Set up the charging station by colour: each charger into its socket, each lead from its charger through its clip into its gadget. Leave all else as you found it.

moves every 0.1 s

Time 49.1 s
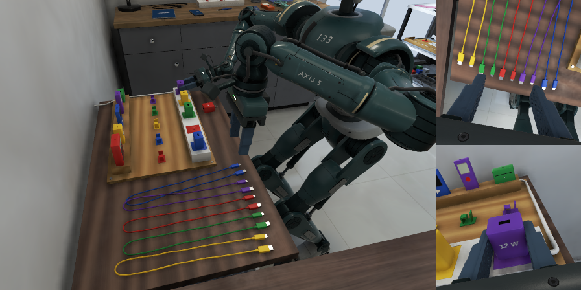C538 R459641527407527476475500597037e536590601 L513599375491600498474500597056e584567351

R500501500
R500499500500500500500
hold
R501498500500500499496
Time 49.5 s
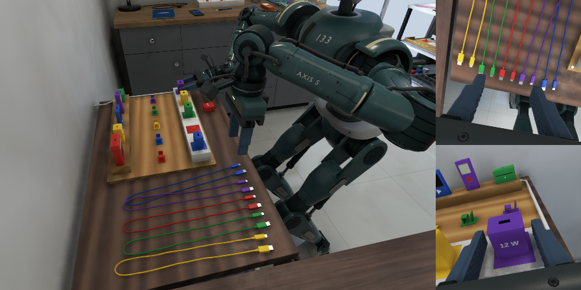C538 R460641527407526475474501597056e537590601 L513599375491600498474500597056e584567351

R502494501501500497500
R505489502502500494500
R509485501503500488500
R511484500504500483500
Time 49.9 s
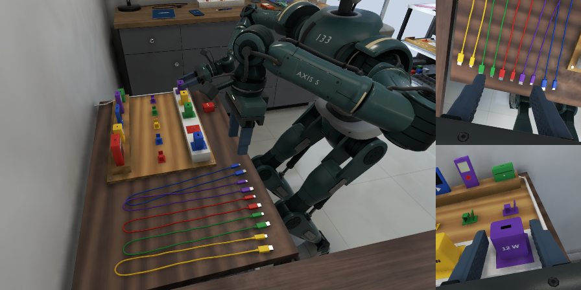C538 R462637528410535476475501597052e540586603 L513599375491600498474500597056e584567351

R514484498505499481500
R516487496506499481500
R518490494506499480500
R519492493505499480500
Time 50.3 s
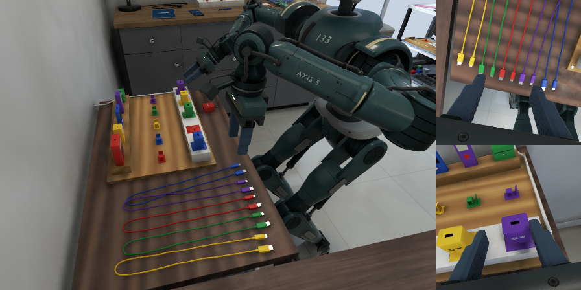C538 R467631527421557479474499596052e541582605 L513599375491600498474500597056e584567351

R520494492505499480500
R520497491505499480500
R519498489506499480500
R518500487506499480500e476489484
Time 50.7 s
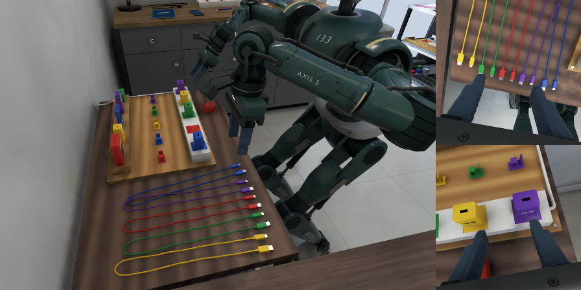C538 R476629523443581484472499596052e536579601 L513599375491600498474500597056e584567351

R516502485505500481500
R514504484505500481500
R512507483505499480500
R510508483506499480500
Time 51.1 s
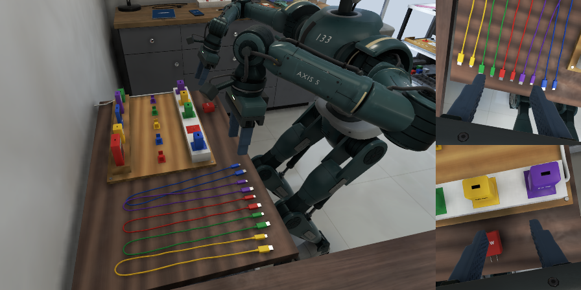C538 R482630516468594491470499595052e524575593 L513599375491600498474500597056e584567351

R508510482506499481500
R507511482505499481500
R506513484505500481500
R506514486505500481500
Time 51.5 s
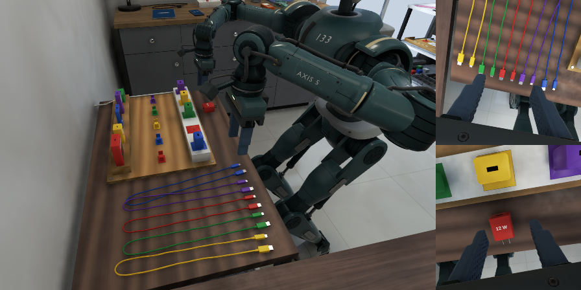C538 R485634509495600499469499595052e514575581 L513599375491600498474500597056e584567351

R506517489506499481500e481503471
R506518492505499482500
R505516497504499486500
R504513500503500491500
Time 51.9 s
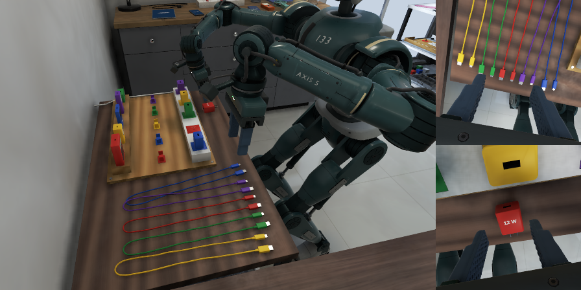C538 R488641506520598507468500595052e507577570 L513599375491600498474500597056e584567351

R502508501501500496500
R500502500500500499500
hold
R500500500
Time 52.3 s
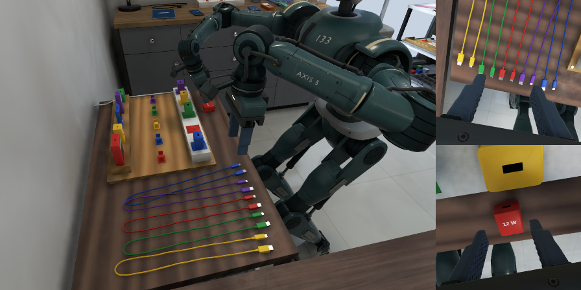C538 R488643506524597508468500595052e507579569 L513599375491600498474500597056e584567351

R501502500500500500497
R503512502
R505523503
R506526503501501500500
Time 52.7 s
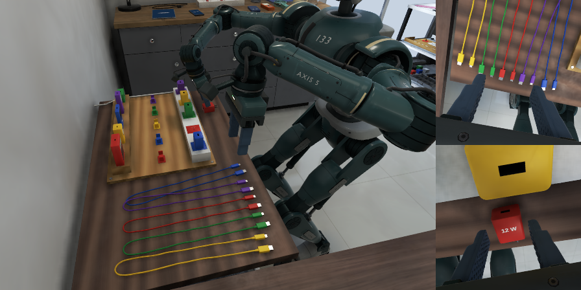C538 R490649507524597508468500595049e507581570 L513599375491600498474500597056e584567351

R506523502
R505517501500500500500
R504513501
R501507501
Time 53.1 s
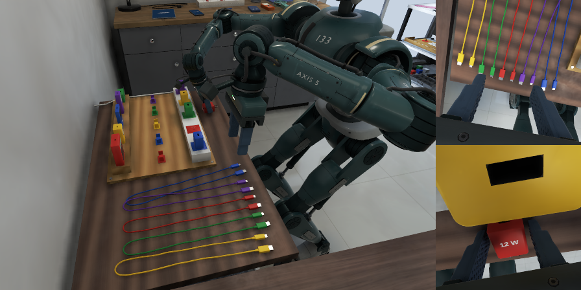C538 R492656507524597509468500595049e507584570 L513599375491600498474500597056e584567351

hold
R500500500
R500500500500500500460
R500500500500500500460
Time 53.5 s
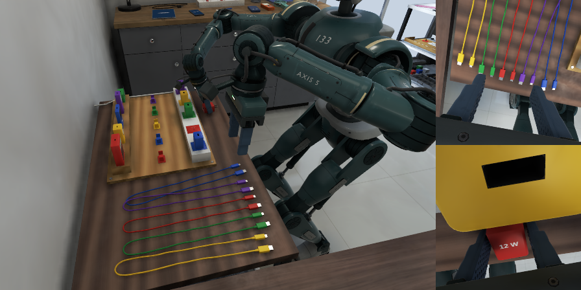C538 R492656508524597508468500595040e507585570 L513599375491600498474500597056e584567351

R500500500500500500460
R500500500500500500462
hold
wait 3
R501490498498500505500e502492504
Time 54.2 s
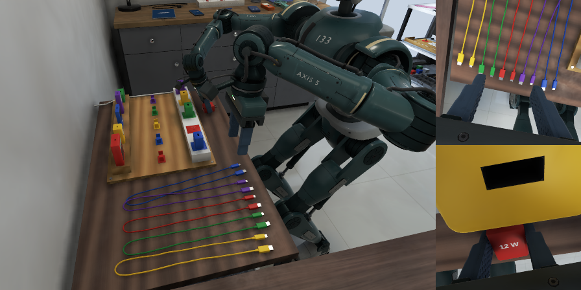C538 R492656507524597508468500595038e507585570 L513599375491600498474500597056e584567351

R501479495497500511500e505484511
R501472492495501516500
R501471489495501518500
R499471483495501519500
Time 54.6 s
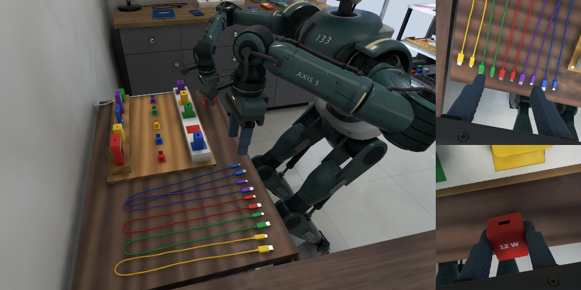C538 R492646504504600502469499595038e510579575 L513599375492600498474500597056e584567351

R499474479495500519500
R498479475494500519500
R497483472494501519500
R496487470495501519500
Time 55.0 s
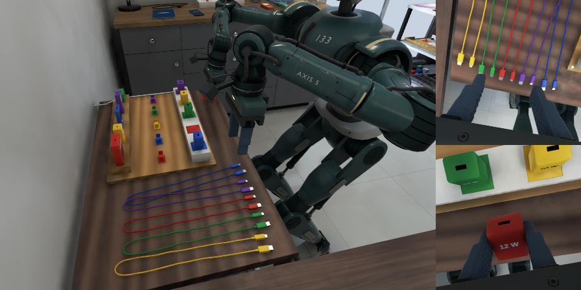C538 R491636493473596493471499596038e508575573 L513599375491600498474500597056e584567351

R495489470495500519500
R495490469494500519500
R495491469494501519500
R496491468495501520500
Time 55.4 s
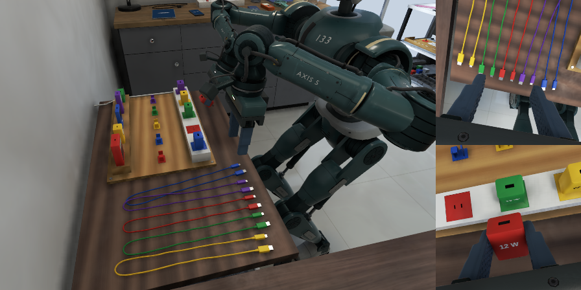C538 R489632480448584486472499596038e504574562 L513599375491600498474500597056e584567351

R495491468495500520500
R495492469494500519500
R494493469494501519500
R492495469495501520500
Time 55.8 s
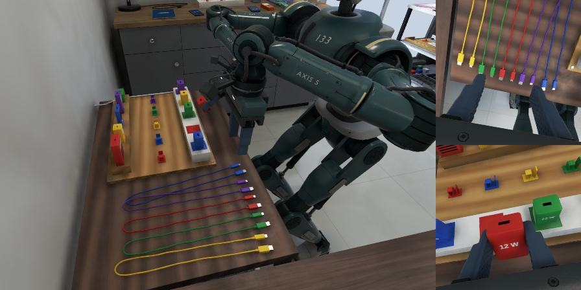C538 R487629468429568481473499596038e500576547 L513599375491600498474500597056e584567351

R489498470495500520500
R484506475495500520500
R481512481494500520500
R483514488494500519500e501516479
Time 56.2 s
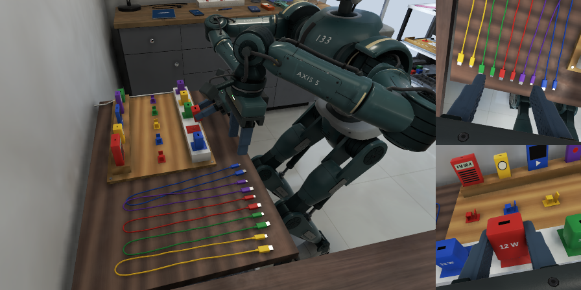C538 R481631457413543477474499597037e499582534 L513599375491600498474500597056e584567351

R486513494495500518500
R492507498497500512500
hold
hold
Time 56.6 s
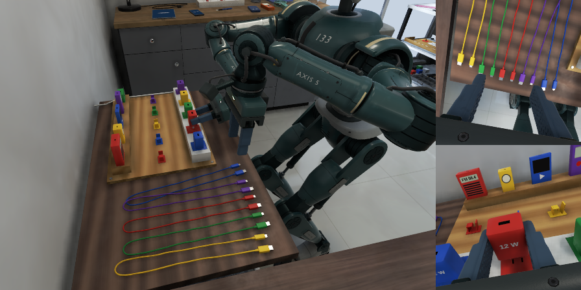C538 R478635456407526475474500597037e499586530 L513599375491600498474500597056e584567351

hold
hold
R500504501500501499500
R500507502
R500508502
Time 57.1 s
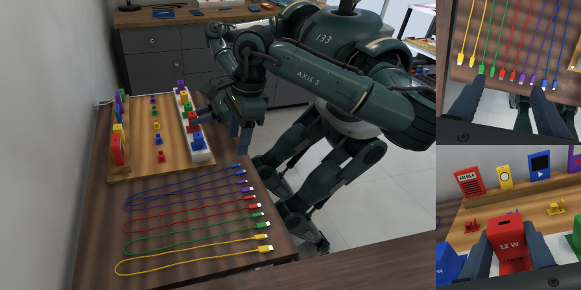C538 R478636456407527476475500597037e499587530 L513599375491600498474500597056e584567351

R500507501
R500507500
R500507500500500499500
R500506500
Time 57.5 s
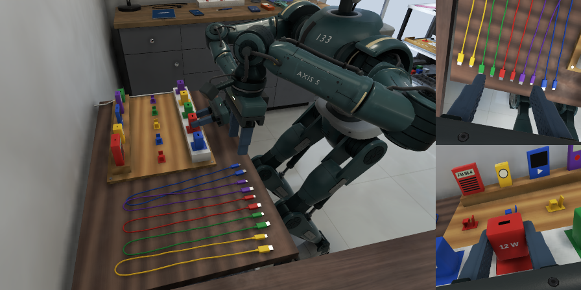C538 R478638456407526476475500597038e499589529 L513599375491600498474500597056e584567351

hold
hold
hold
R500508500
R500512500500500498500
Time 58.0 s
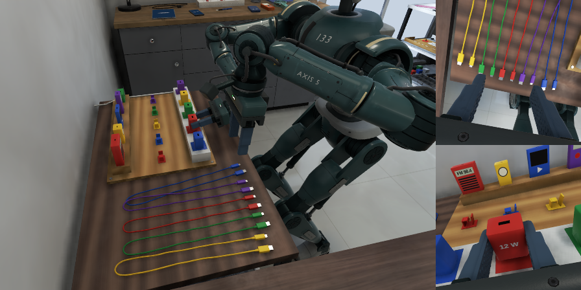C538 R478639456407526476475500597038e500589529 L513599375491600498474500597056e584567351

R500514500500500498500
R500516500501500496500
R500519500502500495500
R500520500502500494500
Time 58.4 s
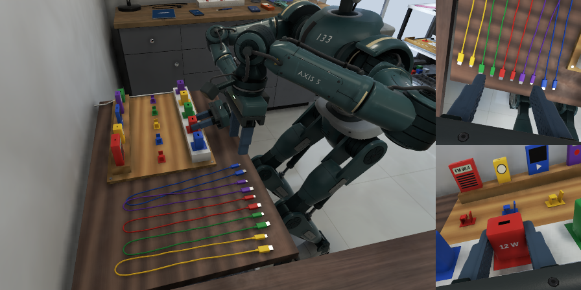C538 R478641456407527476476500597038e500591529 L513599375491600498474500597056e584567351

hold
hold
hold
R500510500501499497500
R500503501500499500519
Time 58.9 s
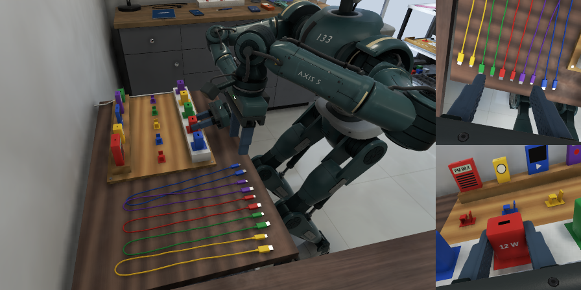C538 R478641456407527476476500597038e500591529 L513599375491600498474500597056e584567351

R500501500
hold
R500498500500500500500
R501497501500500499500
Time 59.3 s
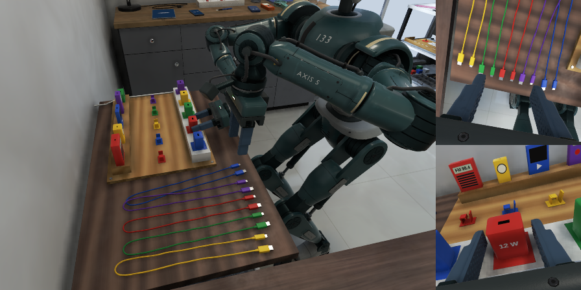C538 R478641456407526476475500597057e500591529 L513599375491600498474500597056e584567351

R506485503501500495500
R512471507502500491500
R513460515503500487500e497466524
R510457524504500485500
